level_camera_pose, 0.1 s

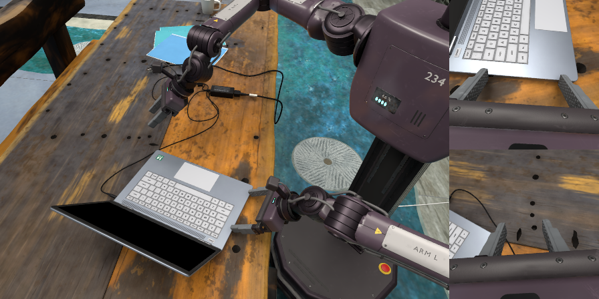R -200 625 716, -67 74 -9, -13 0 99, 55. L 71 707 444, -70 64 32, 42 0 91, 110. Camera 728, 2 73 68, 100 -2 0
R450656429433574491487500599055 L518677361430564532542500591110

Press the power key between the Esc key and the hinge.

R450657429433574491487500599055 L510677364429564529538500592110
